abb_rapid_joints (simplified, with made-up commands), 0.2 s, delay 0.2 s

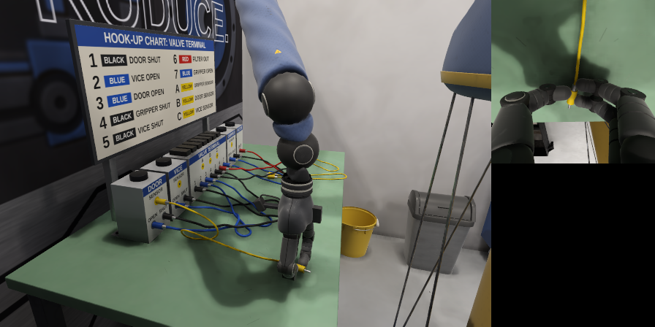R joints 85 7 -127 105 -53 -12 -60, 553 72 863, -3 2 -100, -42 -91 -1, 4, tips 0 -14 157, 15 13 158, -15 12 159. Torso joints 935. Base. Camera 673 595 1287, -3 -94 -33, -100 3 0
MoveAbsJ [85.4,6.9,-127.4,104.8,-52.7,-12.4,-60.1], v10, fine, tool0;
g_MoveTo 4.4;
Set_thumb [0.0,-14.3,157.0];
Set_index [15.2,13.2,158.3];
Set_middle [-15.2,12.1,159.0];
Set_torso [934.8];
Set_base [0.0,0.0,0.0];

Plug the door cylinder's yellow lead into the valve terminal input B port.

MoveAbsJ [88.4,7.4,-126.0,107.9,-54.3,-10.9,-57.8], v80, fine, tool0;
g_MoveTo 0.0;
Set_thumb [0.0,3.7,146.2];
Set_index [15.2,-1.8,151.5];
Set_middle [-15.2,-5.1,150.6];
Set_torso [938.4];
